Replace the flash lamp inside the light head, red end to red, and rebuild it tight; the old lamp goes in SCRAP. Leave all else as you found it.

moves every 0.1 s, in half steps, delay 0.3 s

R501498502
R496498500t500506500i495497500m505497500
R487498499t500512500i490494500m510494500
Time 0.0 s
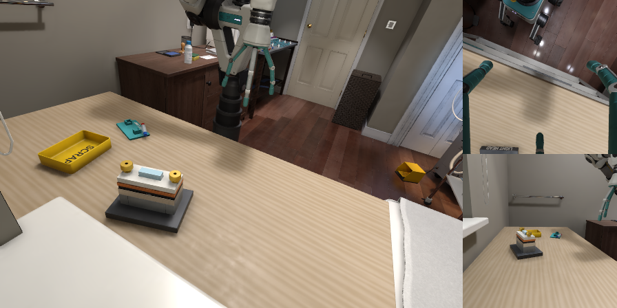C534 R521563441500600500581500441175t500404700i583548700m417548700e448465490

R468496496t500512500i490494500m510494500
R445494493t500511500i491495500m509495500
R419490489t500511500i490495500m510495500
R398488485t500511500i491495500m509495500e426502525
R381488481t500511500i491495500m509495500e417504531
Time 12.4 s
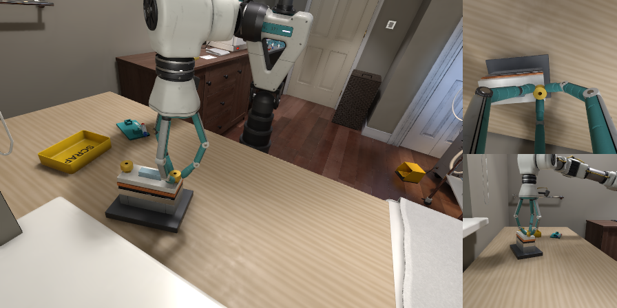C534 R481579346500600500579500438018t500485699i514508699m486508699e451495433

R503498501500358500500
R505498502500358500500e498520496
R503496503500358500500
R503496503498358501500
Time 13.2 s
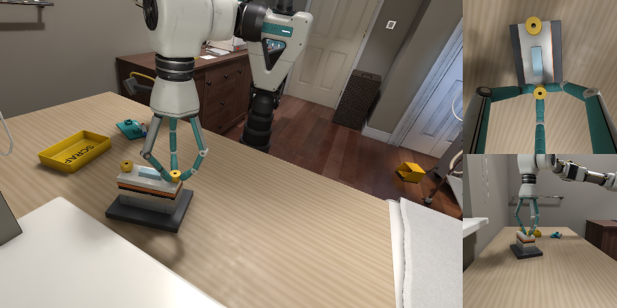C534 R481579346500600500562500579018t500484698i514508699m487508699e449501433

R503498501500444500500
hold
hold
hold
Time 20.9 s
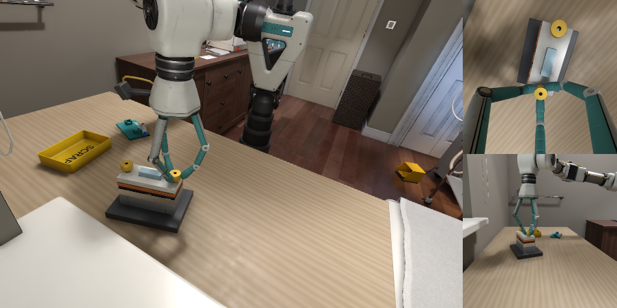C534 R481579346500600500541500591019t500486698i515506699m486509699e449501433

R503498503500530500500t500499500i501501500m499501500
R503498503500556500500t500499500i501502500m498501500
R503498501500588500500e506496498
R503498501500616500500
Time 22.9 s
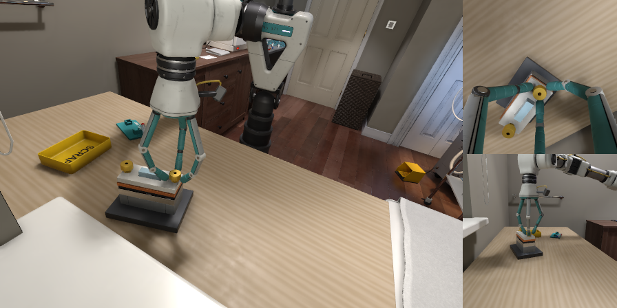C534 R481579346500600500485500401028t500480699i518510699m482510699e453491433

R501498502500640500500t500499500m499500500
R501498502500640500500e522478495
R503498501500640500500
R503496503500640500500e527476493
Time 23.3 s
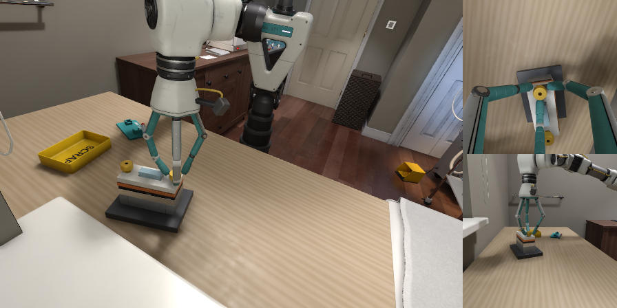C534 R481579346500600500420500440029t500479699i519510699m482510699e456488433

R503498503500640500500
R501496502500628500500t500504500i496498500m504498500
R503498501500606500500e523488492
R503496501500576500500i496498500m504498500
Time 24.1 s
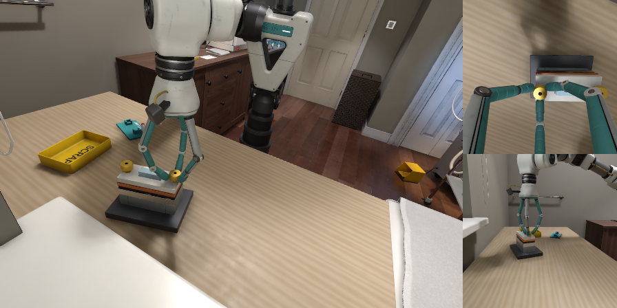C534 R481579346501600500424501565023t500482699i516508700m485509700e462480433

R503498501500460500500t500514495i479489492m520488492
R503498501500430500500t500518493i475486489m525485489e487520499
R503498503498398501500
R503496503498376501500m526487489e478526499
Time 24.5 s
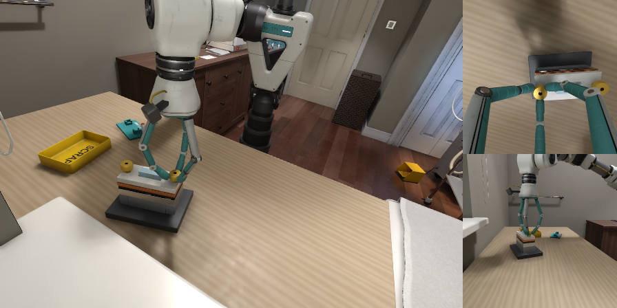C534 R481579346500600500425500566020t500484699i515508699m485509699e463479433

R503496503498362501500
R501496502500358500500i477485489m526488489e480532498
R503496501500356500500
R503496501500356500500
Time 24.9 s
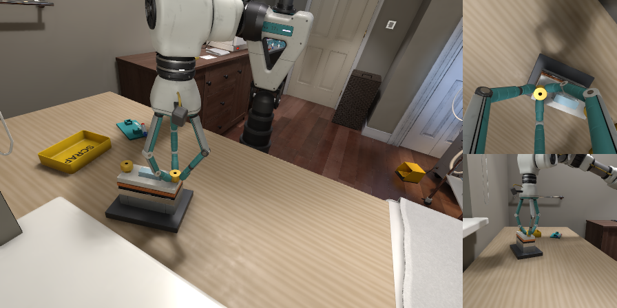C534 R481579346500600500401500517018t500485698i513508699m486508699e460482433

R503496501500356500500e481536497
R503496501500354500500
R503496501500354500500e486528502
R503496501500354500500
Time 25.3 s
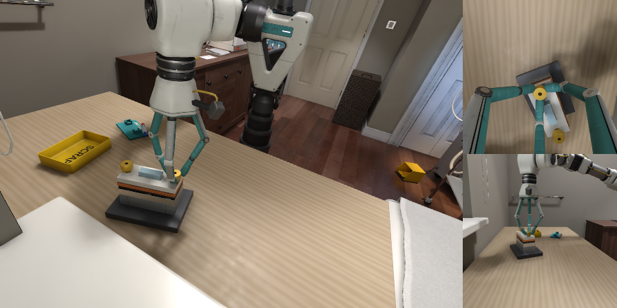C534 R481579346500600500419500442018t500485698i513508699m486508699e456486433

R503496501500356500500e491526499
R503496501500356500500
R503496501500356500500e494524496
R503496501500354500500i478485490m526489489
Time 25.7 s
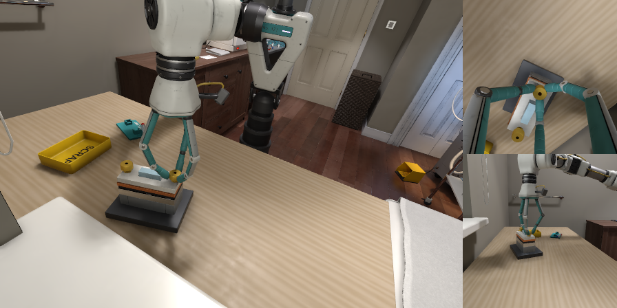C534 R481579346500600500486500401018t500485698i513508699m486508699e453491433

R503496501500354500500e495522498
R503496501500354500500
R503496501500356500500e496520500
R504496500498356501500
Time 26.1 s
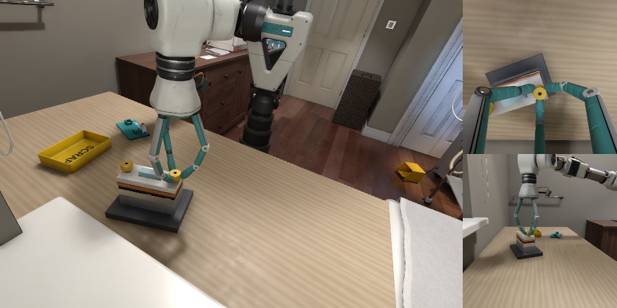C534 R481579346500600500561500421018t500485698i514507699m486508699e452494433

R504496500500356500500e497522499
R503496503500354500500i476487490m524488490
R503496503500354500500e498520496
R503496503498354501500
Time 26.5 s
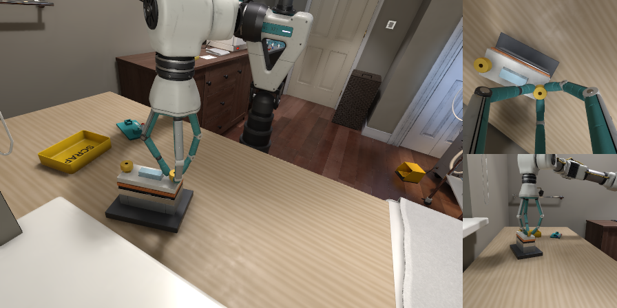C534 R481579346500600500599500489018t500484698i515506699m487508699e450497433

R503496503498356501500e498514496
R503496503500380500500
R503496501500422500500
hold
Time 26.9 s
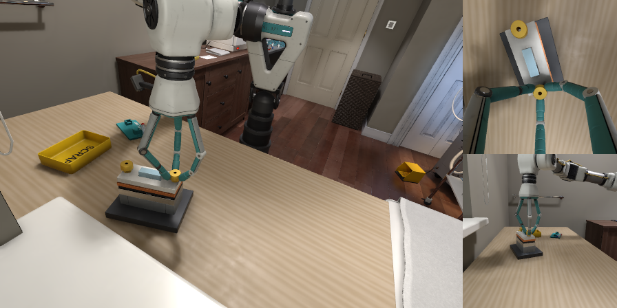C534 R481579346500600500577500564018t500485698i514507699m487508699e449500433

hold
hold
Ri475487489
hold
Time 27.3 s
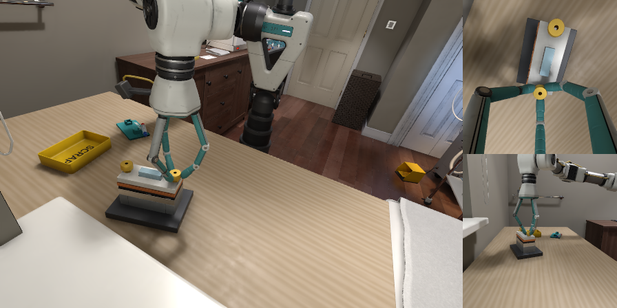C534 R481579346500600500543500590018t500485698i514507699m487508699e449502433

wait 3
R505494502
hold
hold
R505496502500502500500t500508498i487494496m512494496
R503496503500508500500t500501500i499500500m500500501
R503496503500522500500t500499500i501500500m499501500
R503496501500540500500t500499500i501501500m499501500
R503496501500572500500t500499499i501501499m499501499e506492498
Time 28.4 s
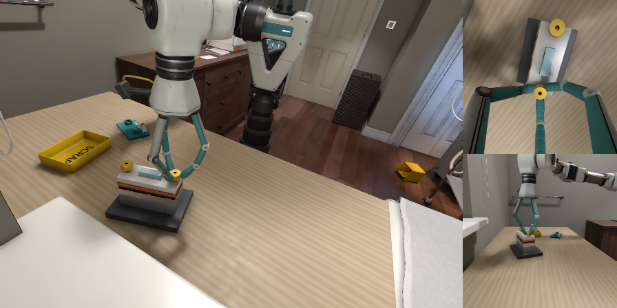C534 R481579346500600500543500591019t500484698i515507699m487508699e449502433

R503496501500602500500
R503498501501624502500
R503498501501634502500m499500500e508490499
R503498501500638500500
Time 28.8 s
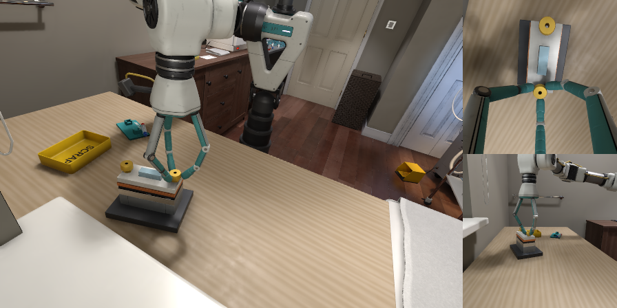C534 R481578346501600500559499580024t500482698i518508700m485510699e449501433

R501498502500640500500e508482499
R502496504500640500500
R502496504500642500500
R503498503500642500500e509486496
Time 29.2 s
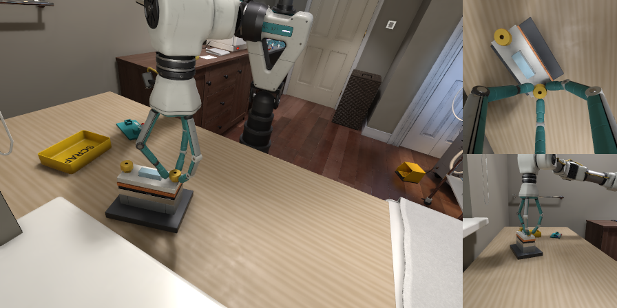C534 R481578346500600500597500523025t500481698i517508699m484510699e450499433

R503498501500642500500
R503498501500640500500e512484497
R503498501500640500500
R503496501500640500500e514484496
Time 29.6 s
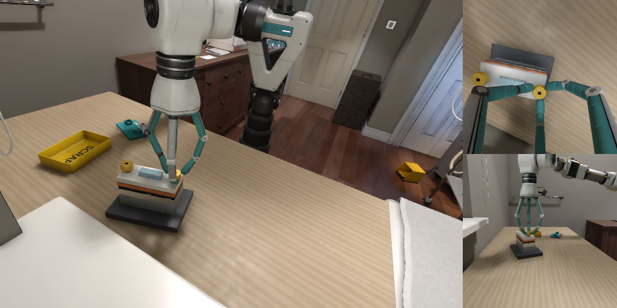C534 R481578346500600500585500447025t500481698i517508699m484510699e451496433

R503496501500640500500
R503496501500640500500e516478497
R503498501500640500500i500501500
R503496501500642500500
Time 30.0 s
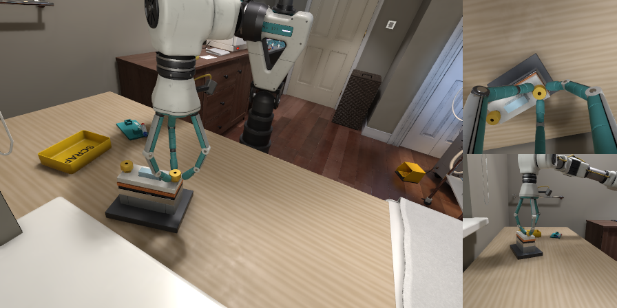C534 R481578346500600500524500403025t500481698i517508699m484510699e452493433

R503498501500642500500i501501500m499501500e516482497
R503498501500642500500t500500501
R503496501500640500500e522478495
R503496503500640500500t500499501m499500500
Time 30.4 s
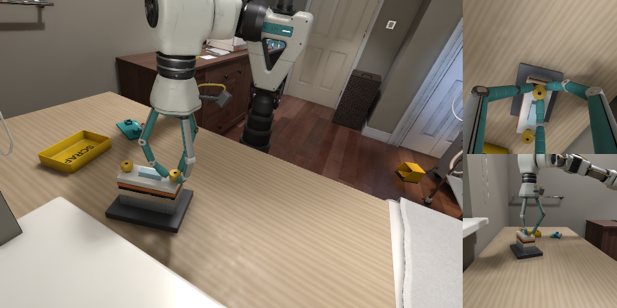C534 R481578346500600500449500414025t500481698i517509699m484510699e455489433

R503496503500640500500t500498500i500501500
R503498503500640500500t500498501e528476495
R501498502500636500500t500501501i498500501m501499501
R501496502500616500500t500504501i497498501m503498501
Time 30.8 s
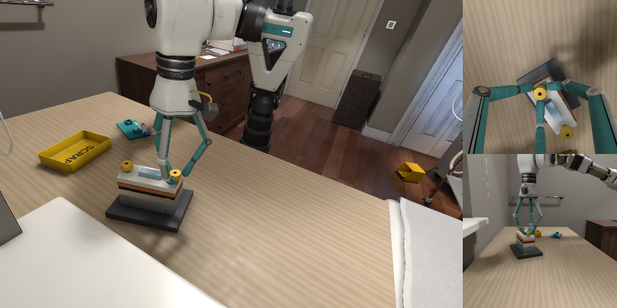C534 R481578346500600500403500475027t500481699i518510699m483511699e457485433

R503496501500592500500t500505500i496498500m504497500
R501498502500562500500t500506500i495497500m505497500
R503498501500540500500t500502499i497499499m502498499
R503498501500516500500t500508497i488495496m510493496
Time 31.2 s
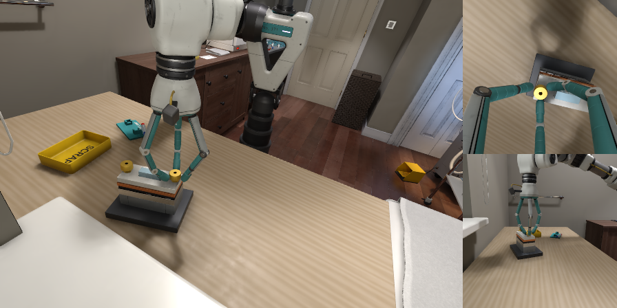C534 R481578346500600500412500547025t500481700i517510700m483510700e461481433

R503498501500496500500t500515494i479490492m519488492e503506497
R503498501500470500500t500520493i473487489m525485489e502508495
R503498503498444501500t500519493
R503498503498412501500i475488489
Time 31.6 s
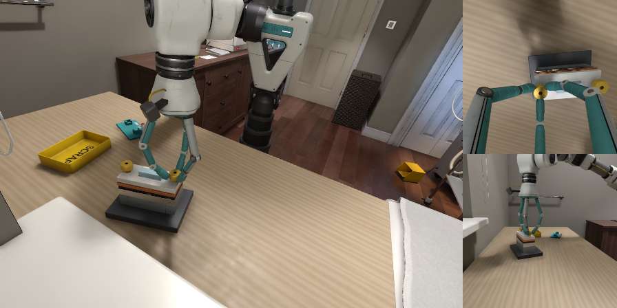C534 R481578346501600500429500570021t500484699i516508700m486509700e462480433

R502496504498386501500
R502496504500368500500t500517494e476534495
R501496502500360500500
R501496502500358500500e483532496
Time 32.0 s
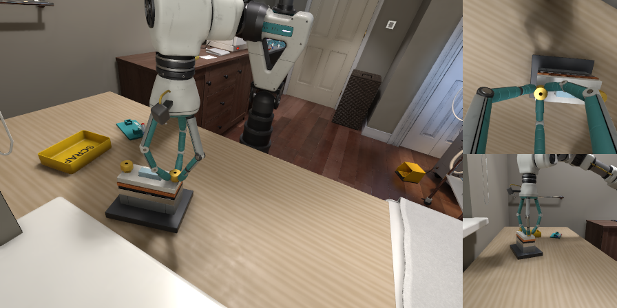C534 R481578346501600500413501550018t500486699i515507699m486508699e461480433

R501496502498356501500t500514495i479491491m522489491
R501496502498356501500t500512496i482493493m519491493
R501496502498356501500t500514495i480492492m522490491e482532499
R500496500500356500500t500516495i478490491m525489490
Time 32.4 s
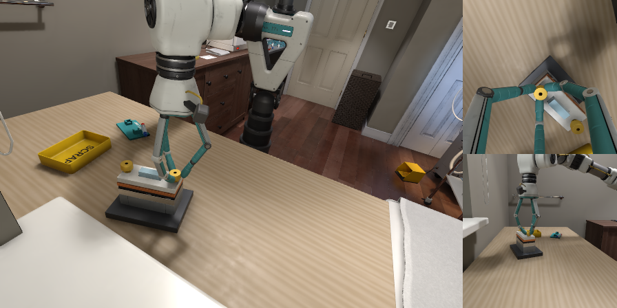C534 R481578346501600500403501478018t500486699i514507699m485508699e457485433

R502496499500354500500t500518494i476489490m527488489e491526499
R502498499500354500500
R502496499498354501500e490526498
R502496499498356501500m527489489
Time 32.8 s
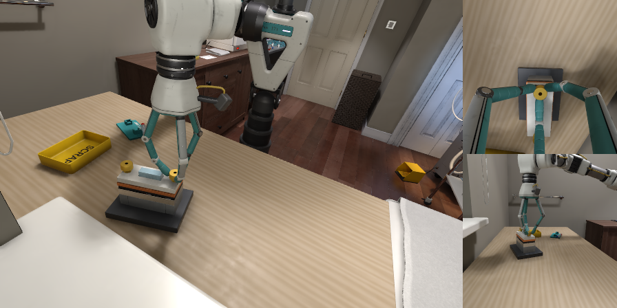C534 R481578346500600500448500415019t500485699i514507699m485508699e454489433

R502496499498356501500e495524493
R504496498500356500500
R504496498500354500500e498520496
R506496498500354500500
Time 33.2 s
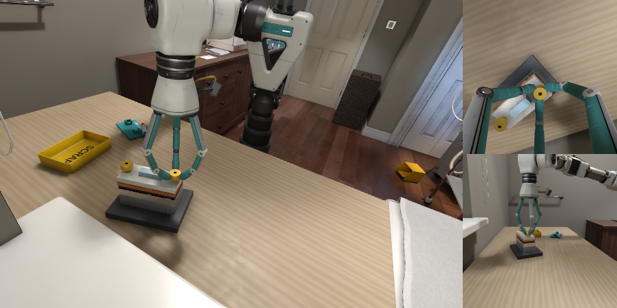C534 R481578346500600500526500403019t500485699i514507699m485508699e452493433

R506496500500354500500
R506496500500356500500i474490490m527487489e498522496
R506496500500356500500
R506496500500356500500e499518498
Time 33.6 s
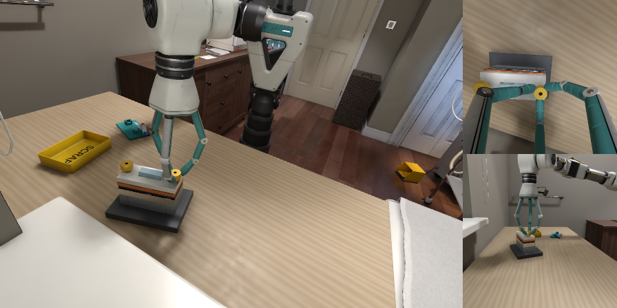C534 R481578346500600500587500451018t500486699i515507699m486508699e451496433

R507496501499354498500
R507496501499354498500e499514498
R507498501500362500500
R507496501498400501500
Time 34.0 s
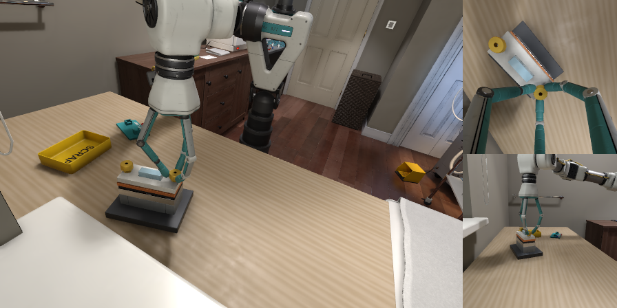C534 R481578346500600500596500528018t500486699i514507699m486508699e450499433

R508496503498442501500i474490489m527489488
hold
hold
hold
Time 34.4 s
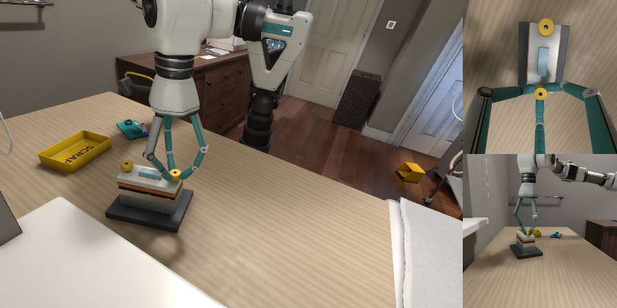C534 R481578346500600500551500586018t500486699i514507699m485508699e449501433

hold
R506498504500504500500t500509497i486495495m514494495
R506496504502510499500t500501500i500500501m500500501
R506496504502522499500t500499500i501501500m499500500
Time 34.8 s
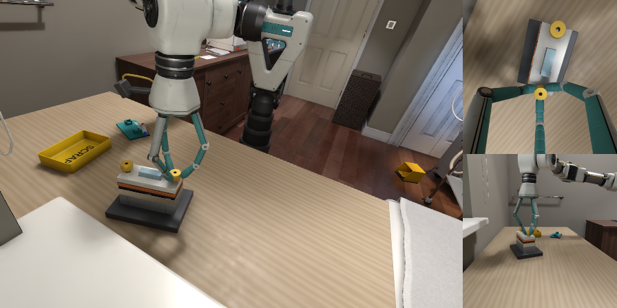C534 R481578346500600499542500591018t500486699i514507699m486508699e449502433

R507498501500540500500t500499500i501501500m499501500
R505498502500572500500t500499499i501501499m499501499e507494495
R505498502500604500500t500498500i502501500m498502500
R503498501500626500500t500498500i502502500m498501500e507488497
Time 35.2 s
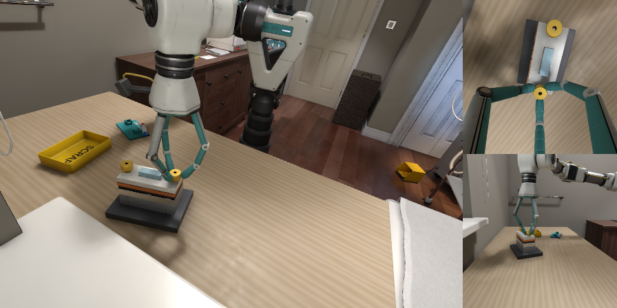C534 R481578346500600500548500588023t500483699i516508700m484509700e449502433

R503498501500636500500i501501500
R501496502500638500500e506486500
R503498503500640500500t500499500
R503496501500640500500i500501500e508486499
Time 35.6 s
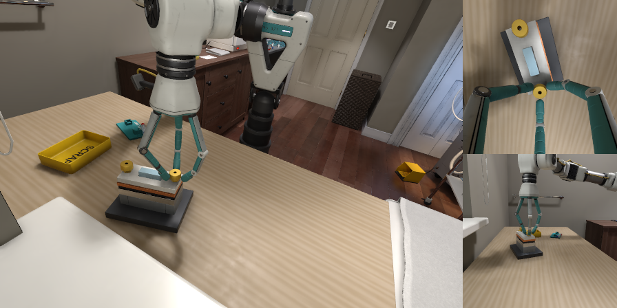C534 R481578346500600500587500549028t500481699i518510700m482510700e449500433

R503498501500640500500t500499500
R503498501502640499500e512486497
R503498501502642499500t500499500
R503496501500642500500e514480496
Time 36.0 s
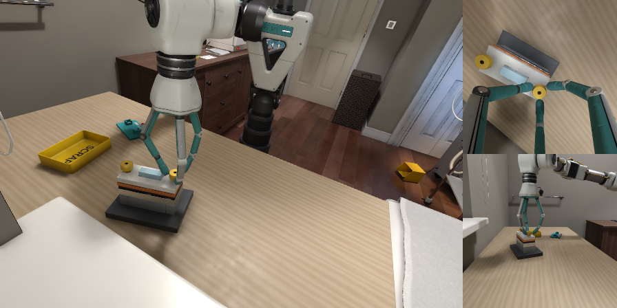C534 R481578346500600500597500474028t500480699i518510700m482510700e450498433

R503496501500640500500
R501498502500640500500
R501498502500640500500e514482496
R501496502500640500500
